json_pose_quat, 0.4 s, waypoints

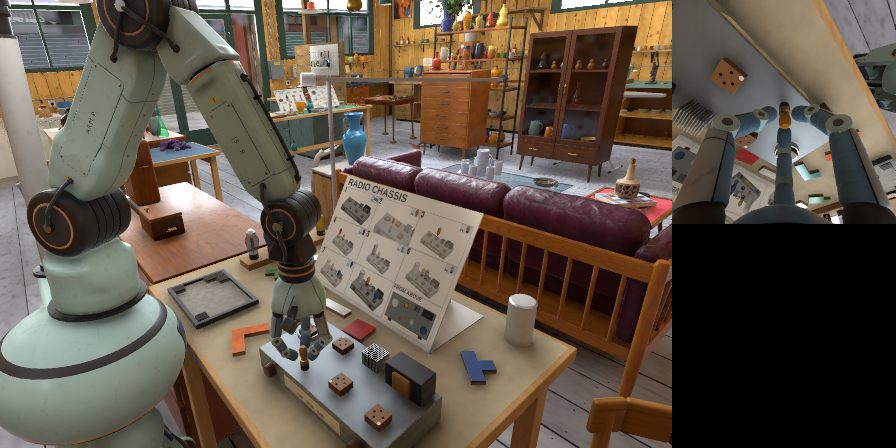R 234 -317 95, -1 1 -100, -31 95 1, 20, tips 0 -18 147, 16 10 147, -15 9 146. Base. Camera -58 -817 565, 56 74 -38, 78 -62 -5
{"arm": {"position": [0.234, -0.317, 0.095], "rotation": [0.003, 0.155, -0.988, -0.004], "gripper": 0.020, "thumb": [0.000, -0.018, 0.147], "index": [0.016, 0.010, 0.147], "middle": [-0.015, 0.009, 0.146]}, "base": [0.000, 0.000, 0.000]}

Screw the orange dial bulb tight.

{"arm": {"gripper": 0.010, "thumb": [0.000, -0.013, 0.147], "index": [0.011, 0.007, 0.146], "middle": [-0.011, 0.006, 0.146]}}
